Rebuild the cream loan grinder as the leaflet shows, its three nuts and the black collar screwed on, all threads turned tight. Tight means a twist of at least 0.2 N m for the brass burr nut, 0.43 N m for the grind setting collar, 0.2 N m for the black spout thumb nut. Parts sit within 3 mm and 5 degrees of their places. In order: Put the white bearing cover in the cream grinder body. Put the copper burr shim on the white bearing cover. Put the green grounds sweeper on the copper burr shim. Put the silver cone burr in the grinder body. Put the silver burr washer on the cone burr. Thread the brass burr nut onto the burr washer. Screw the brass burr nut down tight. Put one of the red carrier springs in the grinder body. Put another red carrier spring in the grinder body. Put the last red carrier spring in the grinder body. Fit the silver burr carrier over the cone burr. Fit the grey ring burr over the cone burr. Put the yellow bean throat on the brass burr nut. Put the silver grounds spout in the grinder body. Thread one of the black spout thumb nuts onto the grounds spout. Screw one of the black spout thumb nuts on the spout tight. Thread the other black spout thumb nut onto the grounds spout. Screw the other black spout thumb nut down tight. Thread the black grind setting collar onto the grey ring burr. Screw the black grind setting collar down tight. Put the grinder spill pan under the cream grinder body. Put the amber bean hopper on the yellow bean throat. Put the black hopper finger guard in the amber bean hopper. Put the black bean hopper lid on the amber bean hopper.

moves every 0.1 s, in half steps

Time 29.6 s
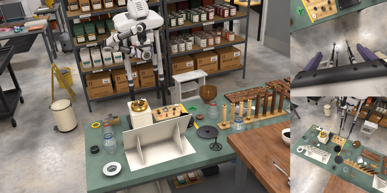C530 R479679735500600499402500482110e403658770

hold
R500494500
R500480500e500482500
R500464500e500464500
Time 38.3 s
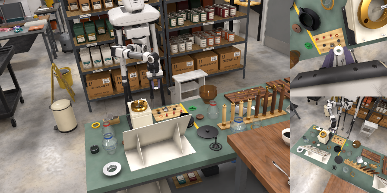C530 R494714662500600500402500481031e426659722

B518461504
B520459505
B520458506
B520459505
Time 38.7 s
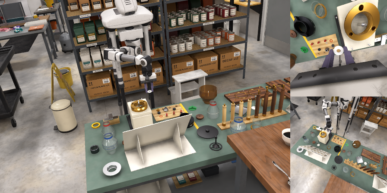C530 R481714651500600500402500480031e413659710

B519460505
B518462505
B517465505
B515469504
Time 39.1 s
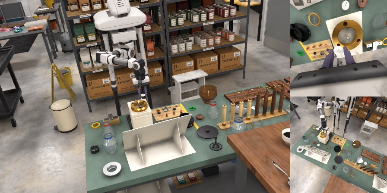C530 R470714641500600500402500479031e401659699

B512474503
B509480502
B507486501
B504493501
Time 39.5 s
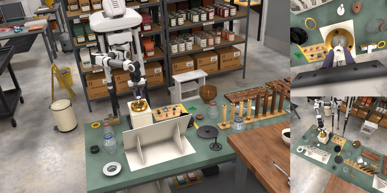C530 R463714635500600500402500478031e393659693

hold
hold
hold
hold
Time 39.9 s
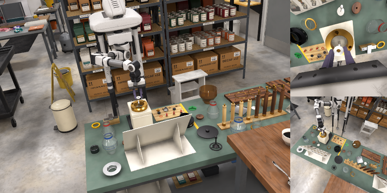C530 R463714635500600500403500478031e393659692

hold
R500504500
R498510501
R496518499
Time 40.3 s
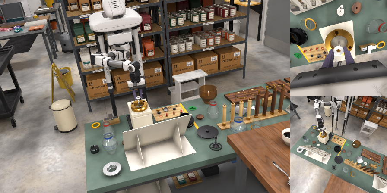C530 R463715635500600500403500478031e393659692

R496522499
R496522501
R498522501
R500520500
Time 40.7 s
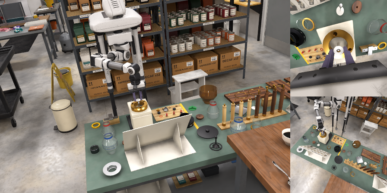C530 R462720634500600500402500478031e392661692

R500520500
R501522502
R500524500
R500526500
